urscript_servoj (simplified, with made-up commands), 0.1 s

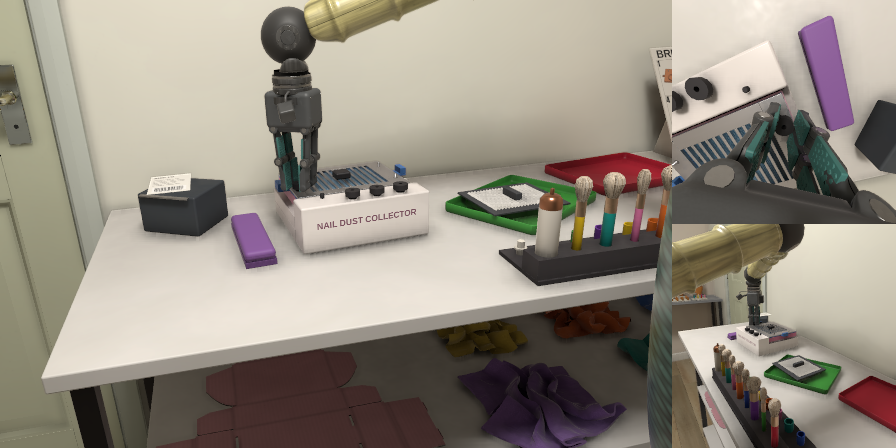R joints 112 11 62 83 -64 -71 -65, 798 99 106, 0 0 -100, 79 61 0, 21. Torso joints 531. Base. Camera -50 513 387, 81 -46 -37, -51 -86 -4
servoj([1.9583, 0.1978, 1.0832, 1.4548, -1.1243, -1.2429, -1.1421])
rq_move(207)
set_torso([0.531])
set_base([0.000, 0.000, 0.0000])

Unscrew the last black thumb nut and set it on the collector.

servoj([1.9286, 0.2114, 1.1289, 1.4494, -1.1562, -1.2793, -1.5958])
rq_move(224)
set_base([0.000, 0.000, -0.0002])
